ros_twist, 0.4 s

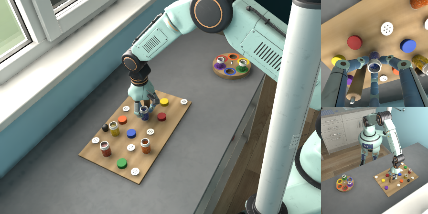R 447 373 56, 1 1 -100, 15 99 1, 28, tips 0 -23 146, 19 11 146, -19 10 147. Base. Camera -308 482 854, 68 -16 -72, -29 -96 -6

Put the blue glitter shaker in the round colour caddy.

twist: {linear: {x: -0.002, y: -0.002, z: 0.140}, angular: {x: -0.01, y: 0.01, z: -0.15}}
gripper: {position: 0.013}
thumb: {thumb_x: 0.000, thumb_y: 0.000, thumb_z: 0.000}
index: {index_x: 0.000, index_y: 0.000, index_z: 0.000}
middle: {middle_x: 0.000, middle_y: 0.000, middle_z: 0.000}
cmd_vel: {linear: {x: 0.000, y: 0.000}, angular: {z: 0.000}}
